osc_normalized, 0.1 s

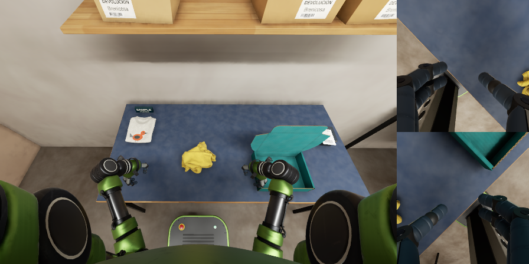R 336 -261 175, -2 -1 -100, -70 -72 2, 44, tips 0 -31 145, 12 30 147, -12 30 147. L 346 295 168, -2 0 -100, 72 -69 -1, 45, tips 0 31 145, 12 -30 147, -12 -30 147. Base. Head 0 58. Camera 100 0 980, 53 0 -85, 0 -100 0

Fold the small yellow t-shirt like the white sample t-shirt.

[0.048, 0.047, -0.013, 0.000, 0.000, 0.007, 0.30, 0.000, 0.000, 0.000, 0.000, 0.000, 0.000, 0.000, 0.000, 0.000, 0.026, -0.037, -0.014, 0.000, 0.000, 0.000, 0.29, 0.000, 0.000, 0.000, 0.000, 0.000, 0.000, 0.000, 0.000, 0.000, 0.000, 0.000, 0.000, 0.000, 0.000]
